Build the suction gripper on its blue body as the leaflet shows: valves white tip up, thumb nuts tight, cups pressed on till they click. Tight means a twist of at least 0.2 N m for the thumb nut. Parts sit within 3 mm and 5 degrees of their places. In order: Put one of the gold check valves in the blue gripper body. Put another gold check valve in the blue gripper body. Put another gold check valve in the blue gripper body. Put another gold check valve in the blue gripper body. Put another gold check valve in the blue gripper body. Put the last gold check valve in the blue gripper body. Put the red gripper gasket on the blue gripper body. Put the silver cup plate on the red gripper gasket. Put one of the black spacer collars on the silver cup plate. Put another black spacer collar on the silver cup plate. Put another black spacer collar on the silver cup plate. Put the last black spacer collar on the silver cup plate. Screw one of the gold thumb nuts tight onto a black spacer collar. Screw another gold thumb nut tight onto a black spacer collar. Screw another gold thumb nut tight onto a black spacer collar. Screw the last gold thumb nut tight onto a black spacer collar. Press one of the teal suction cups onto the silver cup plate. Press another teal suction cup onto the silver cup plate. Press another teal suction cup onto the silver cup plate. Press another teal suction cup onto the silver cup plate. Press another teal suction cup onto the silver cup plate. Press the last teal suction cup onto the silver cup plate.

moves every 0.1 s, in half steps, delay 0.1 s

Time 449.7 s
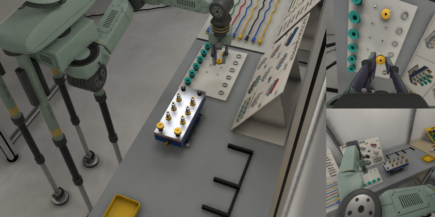C549 R531770546499600500600501498023e451716587

R482484462500412500500e502492496
R482482462500414500500e504496496
R481480458499412501500e504496496
R480482461499412501500e506498495
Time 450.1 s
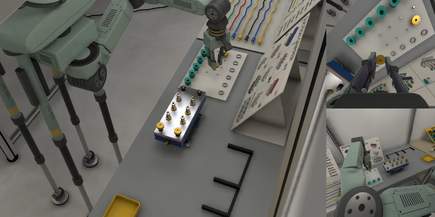C549 R527766538500600500581500559023e452715586

R480482461500410500500e506496495
R480484461500412500500e509500495
R480482461500412500500e513508496
R480484461500412503500e512498492
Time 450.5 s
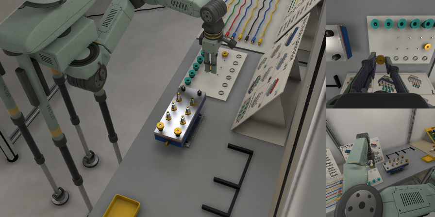C549 R523762529500600500528500596023e453715585

R480482461500410503500e513498491
R480482461500412500500e510496491
R480484461500412500500e512500492
R480484461500412500500e510490488
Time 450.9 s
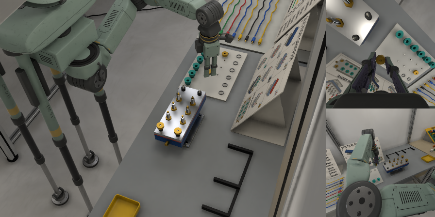C549 R519759521500600500463500593023e456714583

R481484458499412501500e513494488
R481488458499412501500e519502488
R479490459501412501500e518498487
R479492459501412501500e520502487
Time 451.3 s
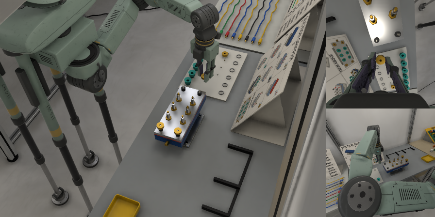C549 R514756512500600499414500551023e459713580

R479498459500424500500e515496486
R482506462500440500500e512496489
R488512475500464500500e510504493
R496514490
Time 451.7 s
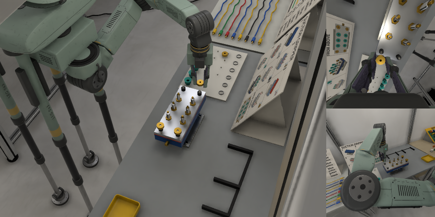C549 R510756503500600500400500502023e462713578

R499512499
R500506500
R500502500
hold
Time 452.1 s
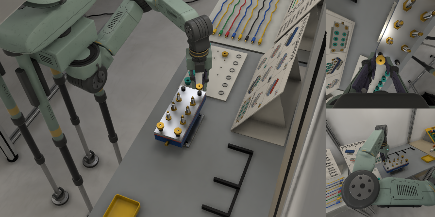C549 R510758503500600500400500500023e462713578

hold
hold
R500500500500498500500
hold
R500500500500500500500
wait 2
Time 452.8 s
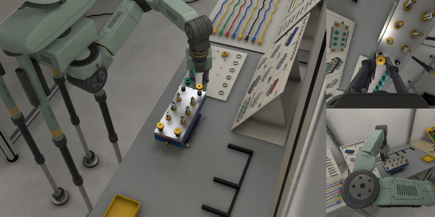C549 R510758503500600500400500500023e462713578

R501506501
R500510503
R500512503
R500512500
R500512500
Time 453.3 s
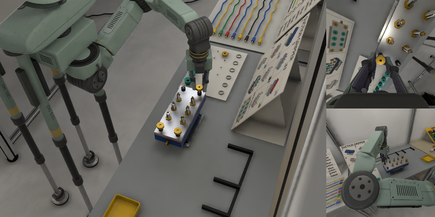C549 R510760503500600500400500500023e462714578

R500510500
R500506500
hold
hold
